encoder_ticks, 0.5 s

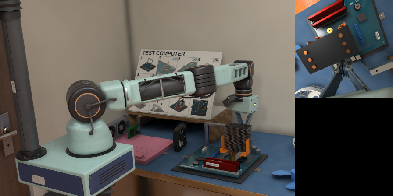R joints 43 88 78 51 100 -84 -163, 655 -214 55, -4 0 -100, 17 98 -1, 0. Torso joints 392. Base. Camera -940 -894 726, 79 55 -27, 55 -83 -8
2538,3048,2934,2623,3183,1090,190,0,392,0,0,2048

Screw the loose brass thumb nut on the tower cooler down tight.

2534,3051,2935,2618,3177,1089,214,0,392,0,0,2048
